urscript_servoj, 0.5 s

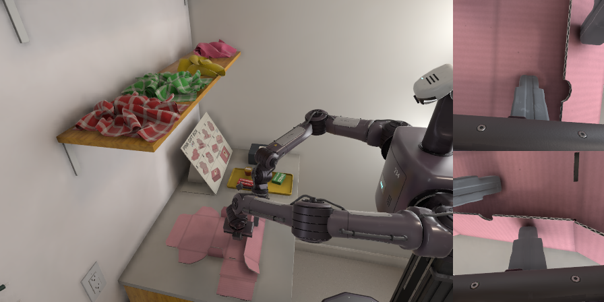R joints 85 32 -102 81 -55 12 141, 545 -65 42, 4 41 -91, 1 -91 -41, 0. L joints 92 7 -126 58 -39 29 64, 601 -3 17, 3 -35 -94, -100 1 -4, 0. Torso joints 755. Base. Camera 433 753 911, 22 -82 -53, -97 -23 -5
servoj([1.4850, 0.5582, -1.7884, 1.4198, -0.9528, 0.2053, 2.4689]) # right
rq_move(255) # right
servoj([1.6132, 0.1186, -2.2067, 1.0183, -0.6758, 0.5042, 1.1200]) # left
rq_move(255) # left
set_torso([0.755])
set_base([0.000, 0.000, 0.0000])

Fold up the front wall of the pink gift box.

servoj([1.4287, 0.4945, -1.8189, 1.2930, -0.9282, 0.2270, 2.4133]) # right
servoj([1.5819, 0.0895, -2.2242, 0.9677, -0.6806, 0.5405, 1.1126]) # left
set_torso([0.752])
set_base([0.000, 0.000, 0.0004])
